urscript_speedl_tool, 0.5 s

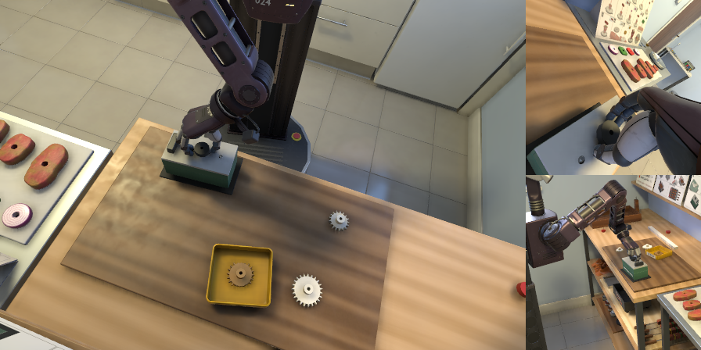R -76 569 364, -1 100 0, -99 -1 -11, 34, tips 15 15 105, 20 62 106, 5 62 105, -8 35 48, -18 35 43. Base. Camera 665, 8 88 47, 100 -9 0

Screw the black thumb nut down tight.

speedl(in_tool([-0.002, -0.001, -0.001, 0.00, 0.01, -1.96]), a=5)
rq_move(133)
set_thumb([-0.001, 0.002, 0.000])
set_index([0.000, 0.000, 0.000])
set_middle([0.002, 0.000, 0.000])
set_ring([0.000, 0.001, 0.008])
set_little([0.002, -0.002, 0.008])
set_base([0.000, 0.000, 0.000])
